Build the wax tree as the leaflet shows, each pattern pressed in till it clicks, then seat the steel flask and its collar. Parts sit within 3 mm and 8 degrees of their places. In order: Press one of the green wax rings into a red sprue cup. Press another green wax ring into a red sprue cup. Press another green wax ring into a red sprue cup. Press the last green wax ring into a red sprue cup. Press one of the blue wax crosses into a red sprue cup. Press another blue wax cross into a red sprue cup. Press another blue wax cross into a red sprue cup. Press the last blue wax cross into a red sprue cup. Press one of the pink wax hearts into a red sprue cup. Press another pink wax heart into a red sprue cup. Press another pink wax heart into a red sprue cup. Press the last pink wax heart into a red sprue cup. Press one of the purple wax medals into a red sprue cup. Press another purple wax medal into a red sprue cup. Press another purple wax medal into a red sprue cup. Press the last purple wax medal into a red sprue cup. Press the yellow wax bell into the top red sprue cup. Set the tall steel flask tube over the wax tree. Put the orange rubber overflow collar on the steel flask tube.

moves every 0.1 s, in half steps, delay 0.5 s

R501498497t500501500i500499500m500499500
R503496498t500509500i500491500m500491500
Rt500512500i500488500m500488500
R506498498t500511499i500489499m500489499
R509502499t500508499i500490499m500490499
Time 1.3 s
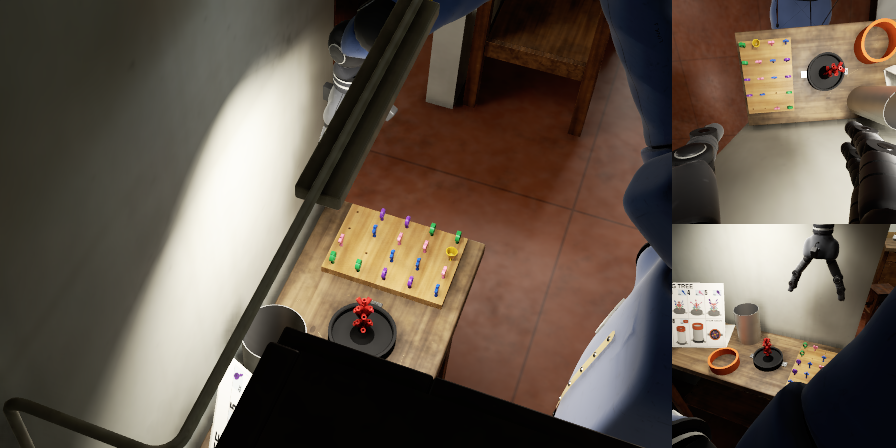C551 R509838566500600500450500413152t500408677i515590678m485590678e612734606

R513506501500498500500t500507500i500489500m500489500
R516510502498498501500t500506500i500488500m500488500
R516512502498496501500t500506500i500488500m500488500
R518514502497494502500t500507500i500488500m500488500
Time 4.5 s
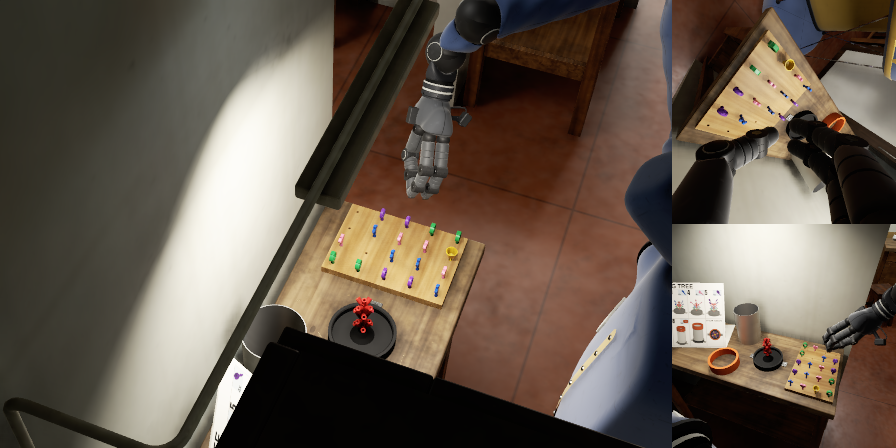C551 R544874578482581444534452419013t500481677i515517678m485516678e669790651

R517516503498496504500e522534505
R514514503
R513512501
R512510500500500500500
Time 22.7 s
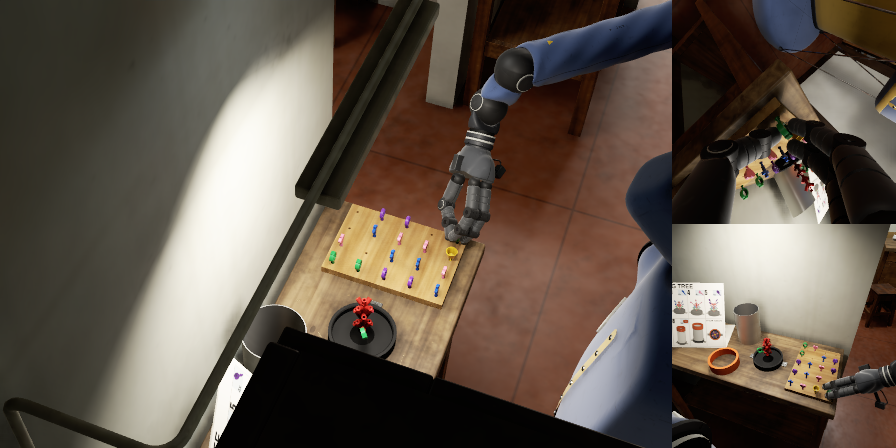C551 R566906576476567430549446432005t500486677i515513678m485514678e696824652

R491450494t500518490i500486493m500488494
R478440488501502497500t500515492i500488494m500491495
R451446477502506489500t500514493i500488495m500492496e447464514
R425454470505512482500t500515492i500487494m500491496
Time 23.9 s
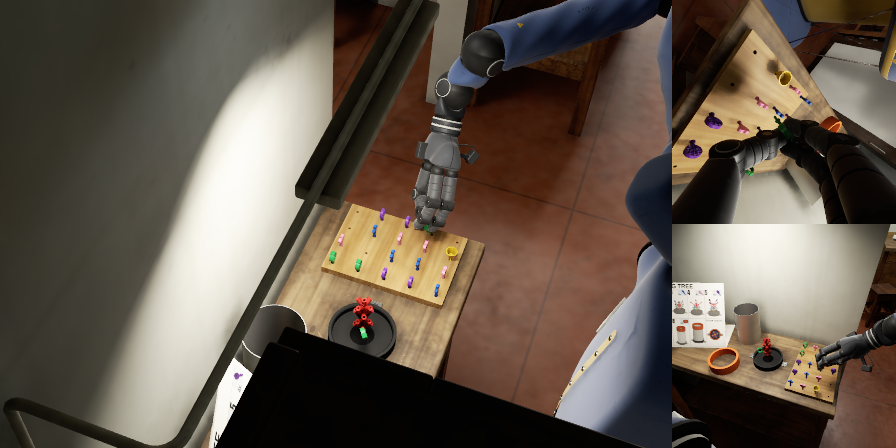C551 R546890569481575436527441424000t500495675i515507677m485505676e669813656

R440504420518534469500e358464448
R446510414519534471500m500485492e359472439
R448512414520534472500e364476432
R449514412518532476500e369482426
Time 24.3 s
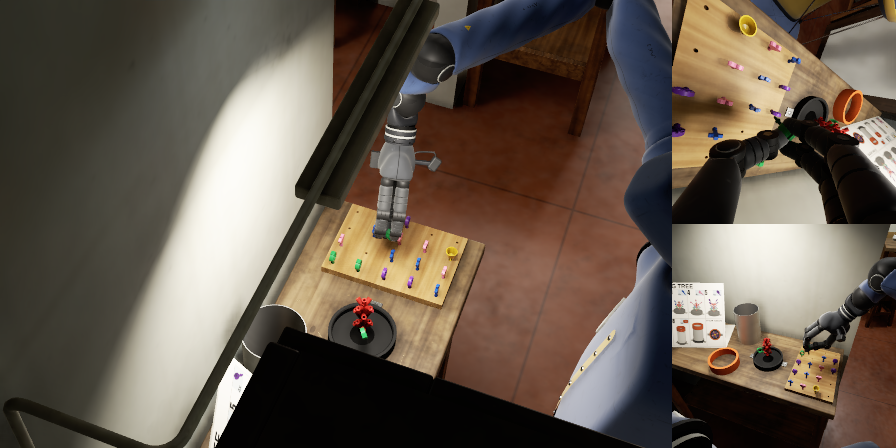C551 R527887560491584447492446416000t500496675i515507677m485504675e635805653

R451514410516526480500e380486423
R459516419510518486500i500480490e405496436
R470518433506510494500
R490520459
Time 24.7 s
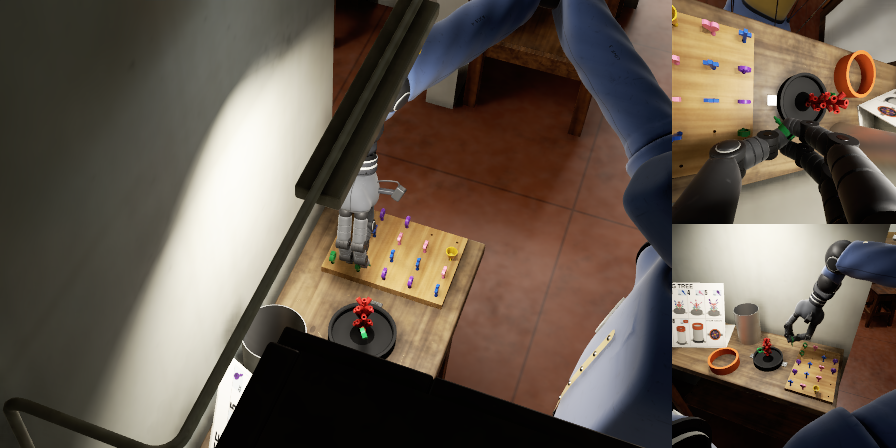C551 R514888545500591459460463416000t500496675i515507677m485504675e604797642

R506522480
R513518494
R512510497
R509506496
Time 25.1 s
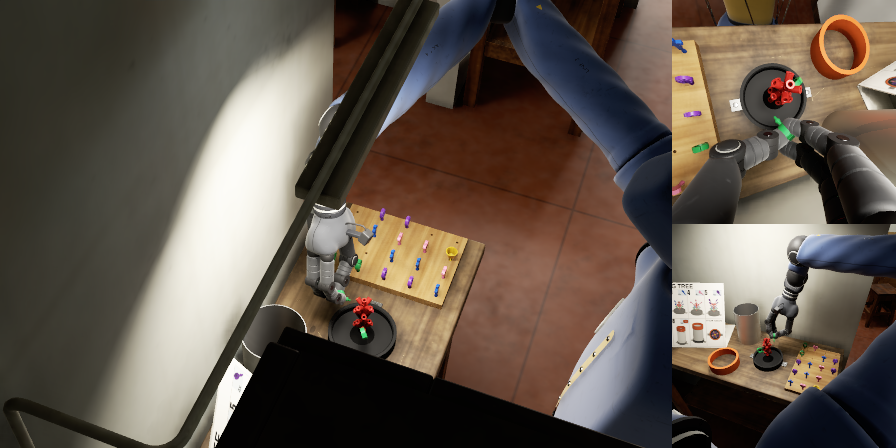C551 R503892527508595469440480423000t500496675i515507677m485504675e578793626

R508504497
hold
R503500498
hold
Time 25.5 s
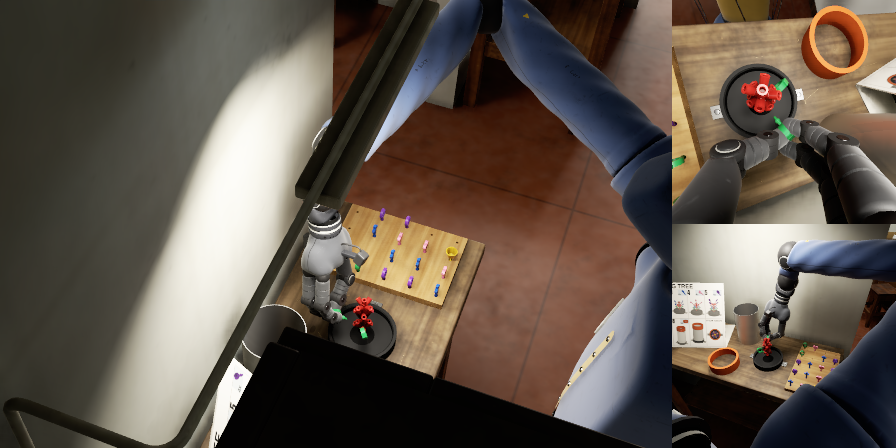C551 R503896522508595469439480423000t500496675i515507677m485504675e574796623

hold
hold
hold
hold
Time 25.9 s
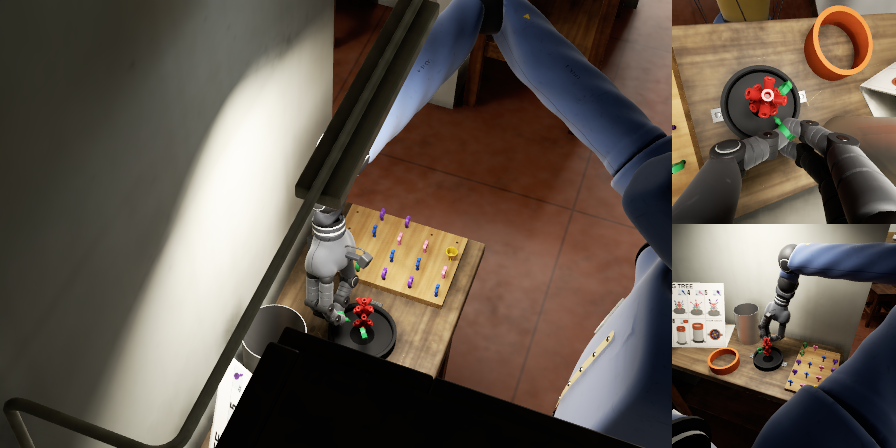C551 R504898522508595469439480423000t500496675i515507677m485504675e574797624

R503498498500502500500
R506500498498504501500
R509502499
R511506498
R511506498
R511508498
R508504497
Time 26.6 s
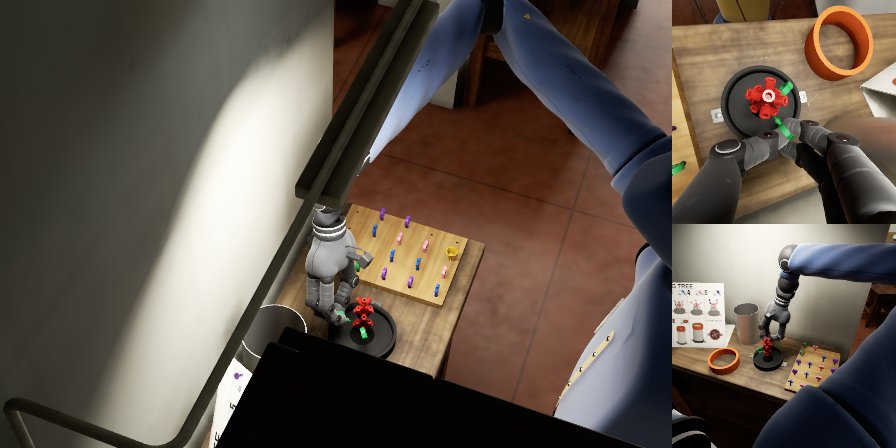C551 R505898522508595469438480424000t500496675i515507677m485504675e575797625

hold
hold
hold
R506502498
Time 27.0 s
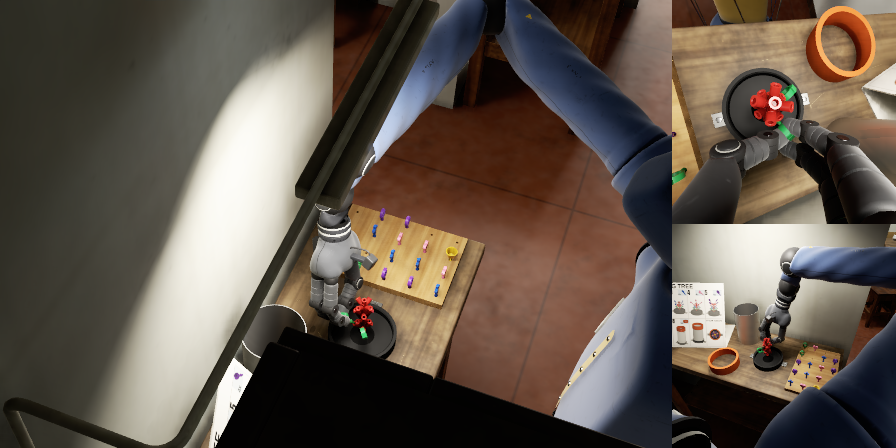C551 R507899522507595468438479425000t500496675i515507677m485504675e576799626

R512506497
R513508498
R515510497
R517510496
R512508497
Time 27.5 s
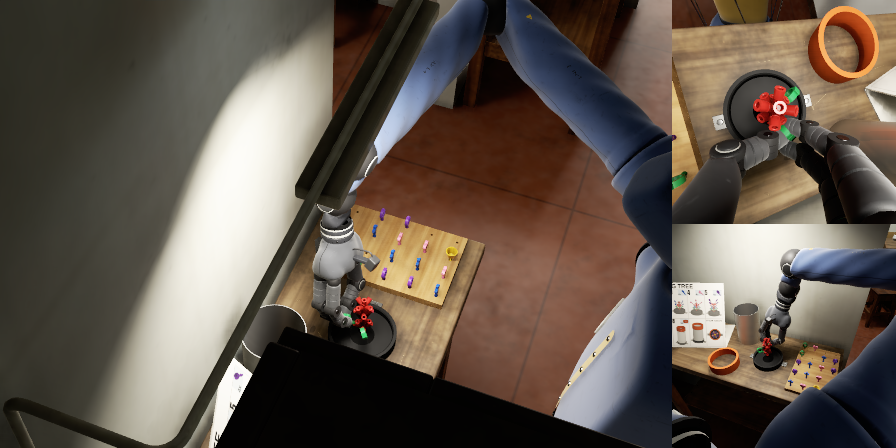C551 R507900522507595468438479425000t500496675i515507677m485504675e576800627

R507504496i500478490
R502500496
R499498496
R499496496
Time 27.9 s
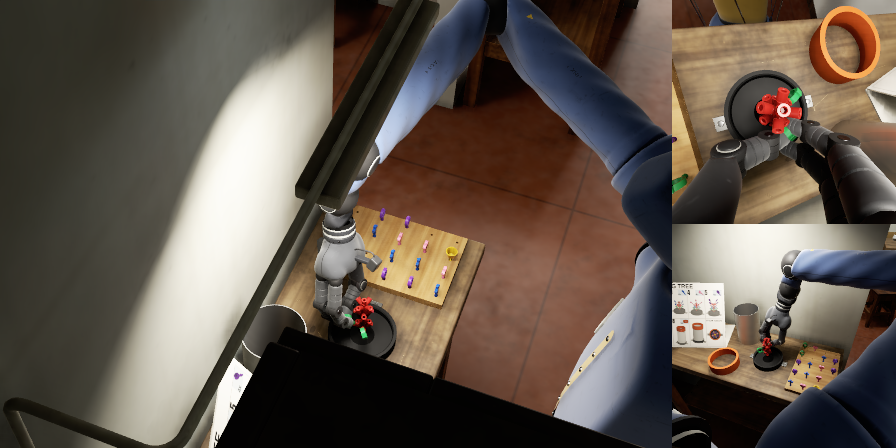C551 R508901522506595468437479425000t500497674i515508677m485505676e577800628

hold
hold
Rt500511494i500489495m500492496
Rt500501500i500500501m500499500
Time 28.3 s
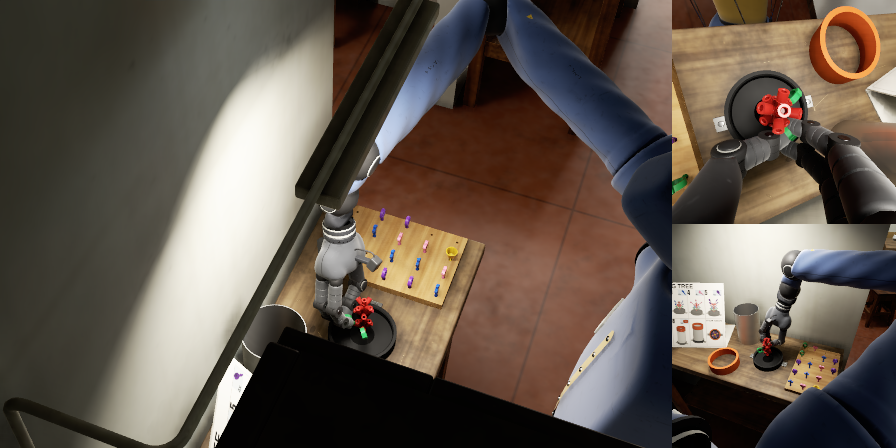C551 R508901522506595468437479425000t500497674i515508677m485505676e577800628

R501498497t500499500i500502500m500501500
R501498497t500498500i500503500m500503500
Rt500497499i500504499m500504499
Rt500490501i500508500m500508501
Rt500489502i500509501m500508502
Rt500488502i500509501m500506502
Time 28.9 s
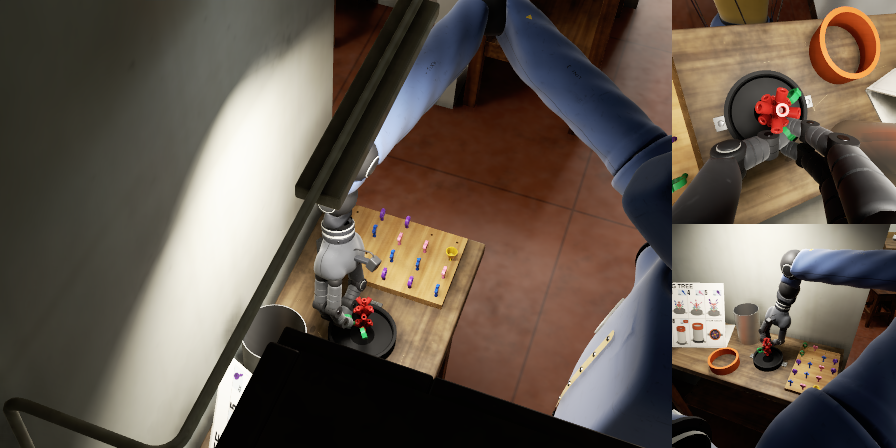C551 R508901522507595468438479425000t500496674i515508678m485506676e577800627

Ri500504500m500504501
Ri500499500
R496492498e503494501
R487482499e499488496
